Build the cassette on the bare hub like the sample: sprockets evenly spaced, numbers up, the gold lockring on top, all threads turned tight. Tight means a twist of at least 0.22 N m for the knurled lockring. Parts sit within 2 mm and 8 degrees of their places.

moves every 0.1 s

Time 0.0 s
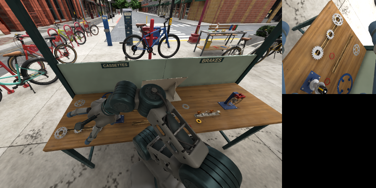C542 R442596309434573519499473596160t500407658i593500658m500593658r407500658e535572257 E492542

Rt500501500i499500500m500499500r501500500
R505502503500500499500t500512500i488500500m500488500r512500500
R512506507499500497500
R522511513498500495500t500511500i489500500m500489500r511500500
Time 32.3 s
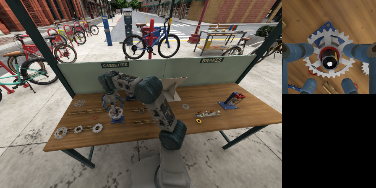C542 R446642366499600501403499474081t500449658i549500658m500549658r451500658e506565325 E492542

R534481517512501508500
R547483524516501511500
R553485528519501512500r498500500
R555485529520501513500
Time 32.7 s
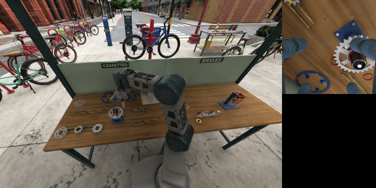C542 R463635376485596523404491475100t500441657i559500658m500559658r441500658e527558316 E492542

R551486526520501513500
R545489522520501513500
R536492518520501513500
R527494514520501513500
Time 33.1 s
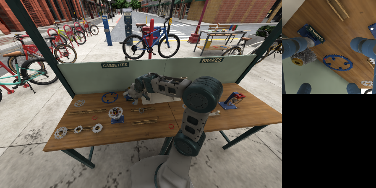C542 R480631385470584546406482472100t500440657i559500658m500559658r441500658e549554304 E492542

R520495510517500511500
R515496508512500508500
R510497506507500505500
R505499503503500503500
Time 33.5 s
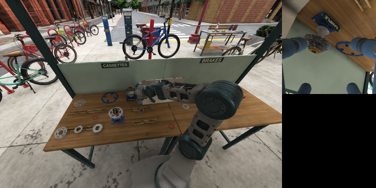C542 R489628390459566563409474467100t500440657i559500658m500559658r441500658e556554299 E492542

hold
hold
hold
E506502
E525508
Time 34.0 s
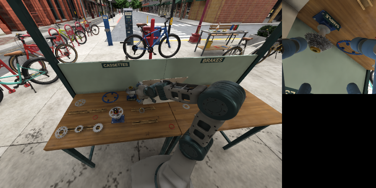C543 R490628390459565564409474468100t500440657i559500658m500559658r441500658e557553298 E492542

E554517
E586528
E615537
E637544
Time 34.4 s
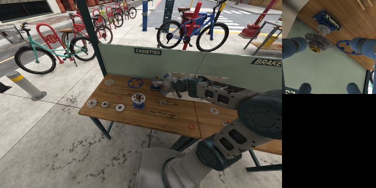C550 R553625382486565575404474505100t500440657i559500658m500559658r441500658e579551271 E515549

E651549
E656551
E651549
E638545
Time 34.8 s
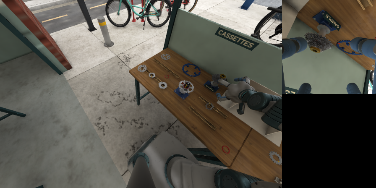C562 R636621317535565567427474564100t500440657i559500658m500559658r441500658e588546214 E553562

E615537
E585528
E551516
hold
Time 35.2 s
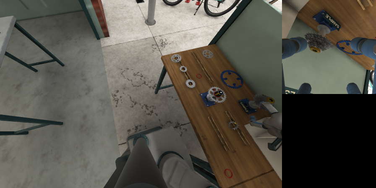C569 R658619264557565550455474585100t500440657i559500658m500559658r441500658e576544185 E574568

hold
hold
hold
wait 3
E488497
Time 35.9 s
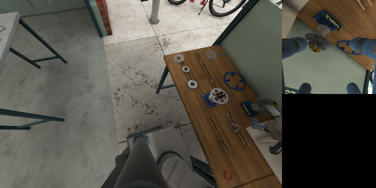C569 R658619262558565549456474586100t500440657i559500658m500559658r441500658e576544183 E575569

E465491
E435483
E404474
E378466
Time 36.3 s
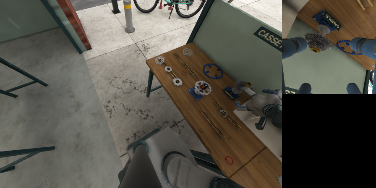C565 R643620306541565564433474569100t500440657i559500658m500559658r441500658e587545207 E558564

E357461
E345458
E342457
E348458
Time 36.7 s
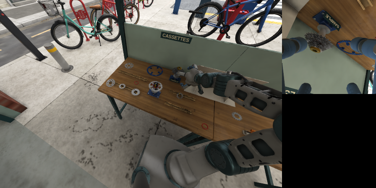C554 R565624378492565576404474513100t500440657i559500658m500559658r441500658e583549265 E520554

E362462
E384468
E413476
E446486
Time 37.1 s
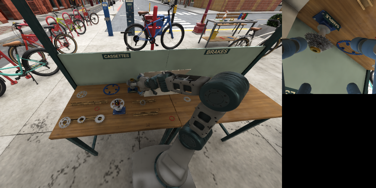C546 R487627391457565563410474466100t500440657i559500658m500559658r441500658e555552300 E491546

hold
hold
hold
hold
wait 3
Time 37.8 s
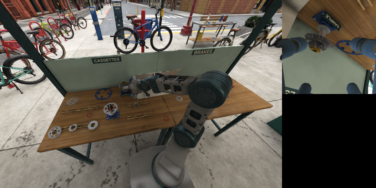C546 R477627390454565560412474461100t500440657i559500658m500559658r441500658e551552303 E488545

B496500505
B487500515
B477499529
R499498497 B468499542
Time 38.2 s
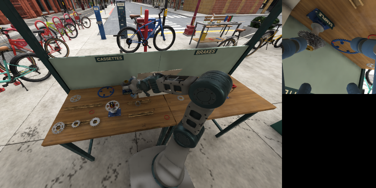C546 R477627390454565560412474461100t500440657i559500658m500559658r441500658e551552303 E488545

B459498551
R499500499 B451497560
B446497567
B442496570
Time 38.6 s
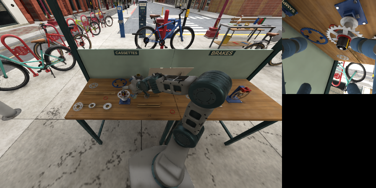C546 R477627390454565560412474461100t500440657i559500658m500559658r441500658e551552304 E488545

B439496573
R500499499 B439496574
B441496572
B444496569
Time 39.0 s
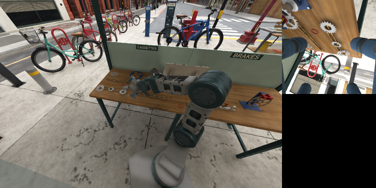C546 R477627390454565560412474461100t500440657i559500658m500559658r441500658e550552301 E488545

B448497562
B455497553
R501500501 B463498543
R501501502 B473499532
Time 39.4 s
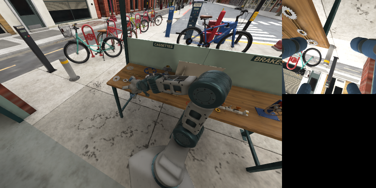C546 R476627390454565560412474461100t500440657i559500658m500559658r441500658e551552304 E488545

B483499520
R501501502500500500500 B493499510
R501501502 B503499508
B513499516
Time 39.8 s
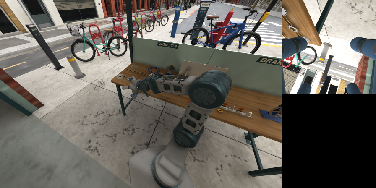C545 R477627390454565561412474461100t500440657i559500658m500559658r441500658e551552304 E488545

B523500532
R498501501 B532501546
B541502557
R498500500 B548502564
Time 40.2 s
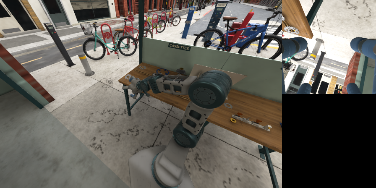C546 R477627390454565561412474461100t500440657i559500658m500559658r441500658e551552304 E488545

B553503570
B557504576
B560505579
B561505579
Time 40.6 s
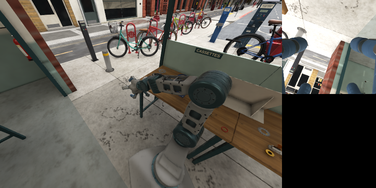C546 R477627390454565560412474461100t500440657i559500658m500559658r441500658e551552303 E488545

B559505576
B556505572
B553504565
B547504556
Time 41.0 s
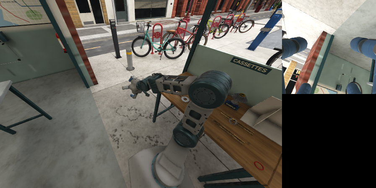C546 R477627390454565560412474461100t500440657i559500658m500559658r441500658e551552303 E488545

B540503547
B531502537
R501499499 B522502524
R502499500 B512501513
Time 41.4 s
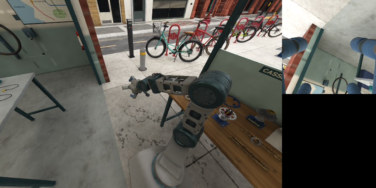C546 R477627390454565560412474461100t500440657i559500658m500559658r441500658e551552303 E488545

R502499500 B505501501
B508501491
B517501480
R500502502 B527500466
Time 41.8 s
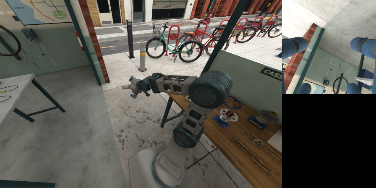C545 R477626390454565561412474461100t500440657i559500658m500559658r441500658e551552305 E488545

R501501502 B535499451
R502500501 B543499440
B549498433
R500501502 B555497426
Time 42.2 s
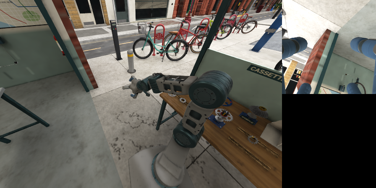C546 R477627390454565561412474461100t500440657i559500658m500559658r441500658e551552303 E488545

B559496420
B561495418
R501500500 B562495418
B562495421
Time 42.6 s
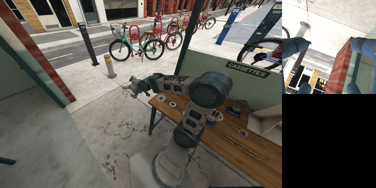C546 R478627390454565561412474461100t500440657i559500658m500559658r441500658e551552303 E488545

B560495424
R500500500 B556495429
B550495437
B544496447
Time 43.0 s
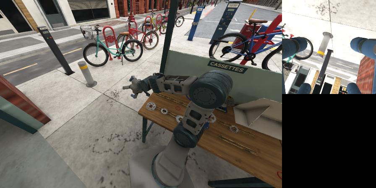C546 R478627390454565560412474461100t500440657i559500658m500559658r441500658e552552305 E488545

B536497458
R499500499 B528498470
R499499498 B519498480
R499499498 B509498491
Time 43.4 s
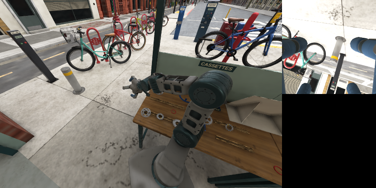C546 R477627390454565560412474461100t500440657i559500658m500559658r441500658e551552303 E488545

R499499498
hold
hold
hold
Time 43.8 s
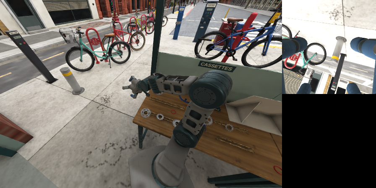C546 R477627390454565560412474461100t500440657i559500658m500559658r441500658e551552303 E488545

hold
hold
hold
hold
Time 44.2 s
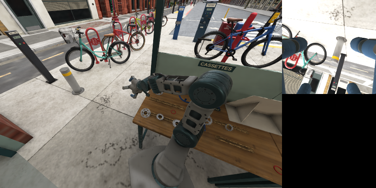C546 R477627390454565560412474461100t500440657i559500658m500559658r441500658e551552303 E488545

hold
R507504505496502500500 B500500500
R515508511491505500500
R525513518486509500500
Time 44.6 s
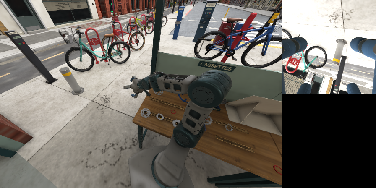C546 R479628391455567559411473464100t500440657i559500658m500559658r441500658e551552305 E488545

R532517523483511500500
R538522527482512500500
R542524530482513499500
R544524531483514499500
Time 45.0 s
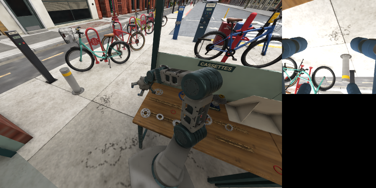C546 R496637403466582545406466490100t500440657i559500658m500559658r441500658e549555315 E488545

R544524531483514498500
R545525532484514497500
R544525532484515496500
R543525531485515496500
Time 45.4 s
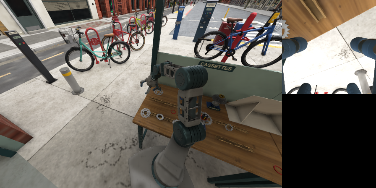C546 R515648415477593530406471517100t500440657i559500658m500559658r441500658e548561332 E488545

R543525531486516495500
R544525532486516494500
R543525531487516493500
R537522527488516493500
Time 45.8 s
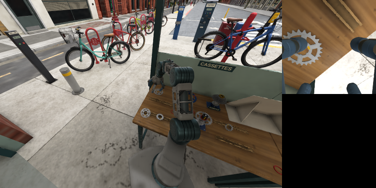C546 R534659428489599513411485543100t500440657i559500658m500559658r441500658e548574351 E488545

R529517522489516492500
R520511517491513493500
R513508512494508495500
R509505507498504497500
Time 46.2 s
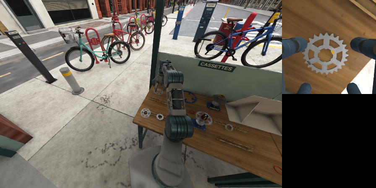C546 R544665435499600500420499560100t500440657i559500658m500559658r441500658e545588364 E488545

R505503504
R502501503
hold
hold
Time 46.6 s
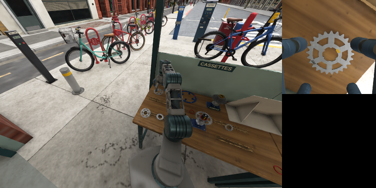C546 R546666436500600500421500561100t500440657i559500658m500559658r441500658e544591365 E488545

hold
R499507499
R499515499
R499520500
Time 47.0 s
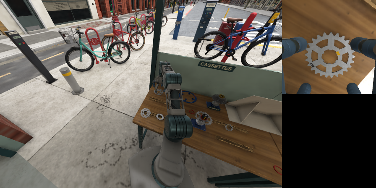C546 R545670436500600500421500561100t500440657i559500658m500559658r441500658e544591365 E488545

R499521500
R499519500
R500514500
R500510500
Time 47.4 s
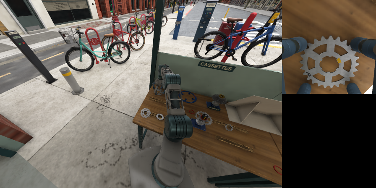C546 R545677436500600500421500561100t500440657i559500658m500559658r441500658e544594366 E488545

R500506500
hold
Rm500501500
Ri501500500
Rt500506500i494500500m500495500r506500500
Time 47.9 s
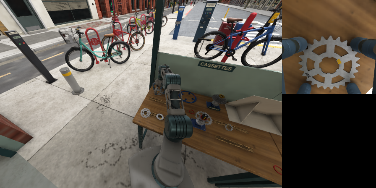C546 R545677436500600500421500561099t500440657i559500658m500559658r441500658e545594366 E488545

Rt500512500i488500500m500488500r512500500
Rt500512500
Rt500512500i488500500m500488500r512500500
Rt500511500i488500500m500487500r512500500
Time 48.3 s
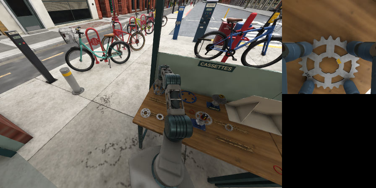C546 R545677436500600500421500561079t500451658i549500658m500549658r451500658e545594367 E488545

Rt500502499i497500499m500497499r503500499
Rt500505498i492500498m500492498r507500498
Rt500508497i487500496m500487496r512500496
Ri487500497
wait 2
R500498500
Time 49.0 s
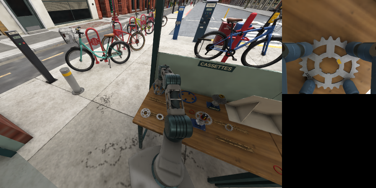C546 R545677436500600500421500561078t500452657i549500657m500549657r452500657e544594366 E488545

R501492499
R505483494500498500500
R510477485500496500500e511479486
R520476472500495500500e519468476
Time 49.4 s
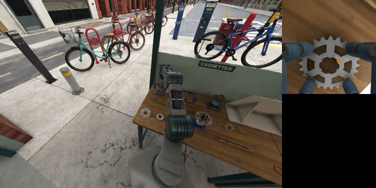C546 R547672433500600500419500559078t500452657i549500657m500549657r452500657e547589363 E488545

R528478461500494500500e524462467
R531480455500493500500
R531481454499492500500
R531481455499492500500
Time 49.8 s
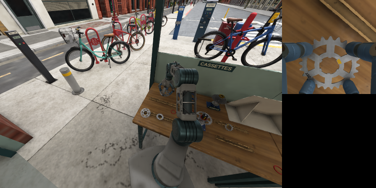C546 R559663416501600501414500551078t500452657i549500657m500549657r452500657e556573348 E488545

R532481455499492501500
R532481455499492501500
R532481455499492500500
R532481455499493500500
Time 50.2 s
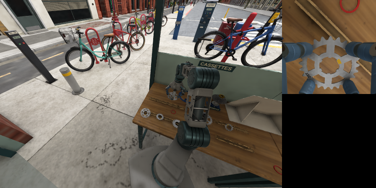C546 R573655397500600501408500540078t500452657i549500657m500549657r452500657e564563330 E488545

R532481454499493500500
R532481455499493500500
R531481455499492500500
R531481455499492500500
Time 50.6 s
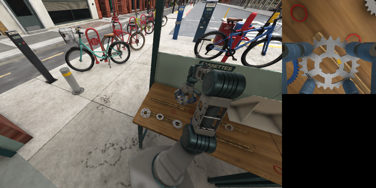C546 R586647378500600501405500530078t500452657i549500657m500549657r452500657e570556312 E488545

R532482455499493500500
R532483455499493500500
R532486454499492500500e509495461
R532490454500492500500
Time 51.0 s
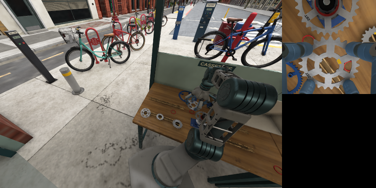C546 R600641358500600500402500519078t500452657i549500657m500549657r452500657e573553295 E488545

R532494455500493500500
R527499463499495500500
R520503472499497500500
R512507483
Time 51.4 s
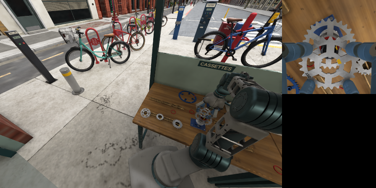C546 R611640342500600500401500511078t500452657i549500657m500549657r452500657e575553284 E488545

R506508490
R502507496
R501504500
hold
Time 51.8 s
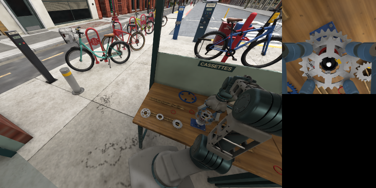C546 R613643340500600500401500511078t500452657i549500657m500549657r452500657e576553283 E488545

hold
hold
R500502500500499500500
R500504500
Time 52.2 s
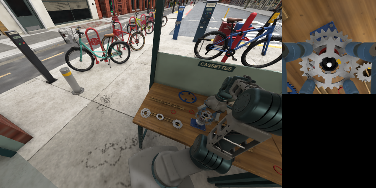C546 R613643340500600500401500510078t500452657i549500657m500549657r452500657e576553283 E488545

R500504500
R500503500
R500503500
R500503500
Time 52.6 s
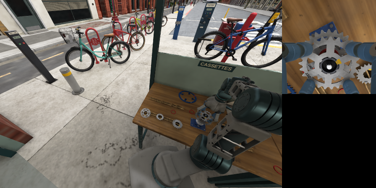C546 R613645340500600500400500510078t500452657i549500657m500549657r452500657e576553284 E488545

hold
hold
hold
R500503500
R500507500
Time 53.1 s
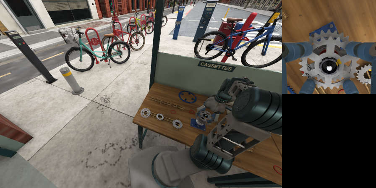C546 R613646340500600500400500510078t500452657i549500657m500549657r452500657e577553284 E488545

R500510500
R500511500
R500509500
R500507500
